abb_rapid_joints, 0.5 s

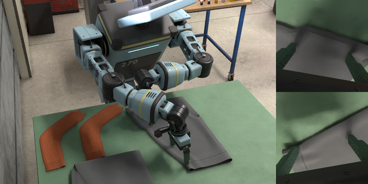R joints 119 7 -91 42 94 -83 -52, 679 -90 28, 1 11 -99, -100 6 -1, 110. L joints 114 -5 -88 90 83 -93 12, 404 -117 29, 1 0 -100, -99 -12 -1, 110. Torso joints 351. Base. Camera 1529 -704 1091, -73 36 -59, 45 90 0
T_ROB_R: MoveAbsJ [118.8,7.2,-91.0,42.3,94.0,-83.4,-51.7], vmax, fine, tool0;
T_ROB_R: g_MoveTo 110.0;
T_ROB_L: MoveAbsJ [114.4,-5.4,-87.8,90.0,82.9,-93.2,12.3], vmax, fine, tool0;
T_ROB_L: g_MoveTo 110.0;
Set_torso [350.6];
Set_base [0.0,0.0,0.0];

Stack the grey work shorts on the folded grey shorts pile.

T_ROB_R: MoveAbsJ [121.3,7.5,-90.2,43.1,93.8,-86.8,-50.9], vmax, fine, tool0;
T_ROB_R: g_MoveTo 105.0;
T_ROB_L: MoveAbsJ [116.5,-5.0,-85.2,90.5,85.0,-95.4,11.1], vmax, fine, tool0;
T_ROB_L: g_MoveTo 105.0;
Set_base [0.1,0.0,0.0];
